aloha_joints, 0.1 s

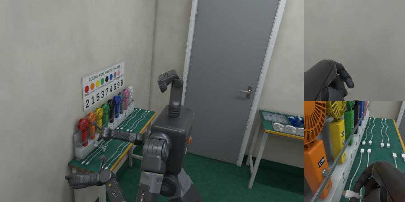R joints 32 8 -29 80 -29 -95 124, 580 -243 88, 56 -6 -82, -7 -100 3, 2, tips 17 34 106, 18 57 108, 7 45 62, -10 43 56, -22 42 51. L joints -8 40 -19 130 -22 -56 103, 438 249 163, 67 -33 -67, -66 -67 -34, 12, tips 17 -28 107, 17 -66 108, 7 -44 74, -10 -40 66, -22 -40 59. Torso joints 350. Base. Camera -197 1015 1023, 27 -88 -38, -94 -32 7
[-0.148, 0.692, -0.327, 2.278, -0.382, -0.982, 1.804, 0.12, 0.017, -0.028, 0.107, 0.017, -0.066, 0.108, 0.007, -0.044, 0.074, -0.010, -0.040, 0.066, -0.022, -0.040, 0.059, 0.552, 0.133, -0.499, 1.396, -0.507, -1.664, 2.158, 0.02, 0.017, 0.034, 0.106, 0.018, 0.057, 0.108, 0.007, 0.045, 0.062, -0.010, 0.043, 0.056, -0.022, 0.042, 0.051, 0.350, 0.000, 0.000, 0.000]

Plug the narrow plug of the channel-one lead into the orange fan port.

[-0.148, 0.693, -0.327, 2.278, -0.382, -0.982, 1.804, 0.13, 0.017, -0.028, 0.107, 0.017, -0.066, 0.108, 0.007, -0.044, 0.074, -0.010, -0.040, 0.066, -0.021, -0.039, 0.058, 0.556, 0.132, -0.500, 1.387, -0.513, -1.663, 2.163, 0.00, 0.018, 0.041, 0.103, 0.019, 0.050, 0.104, 0.007, 0.044, 0.063, -0.010, 0.043, 0.056, -0.021, 0.041, 0.051, 0.350, 0.000, 0.000, 0.000]
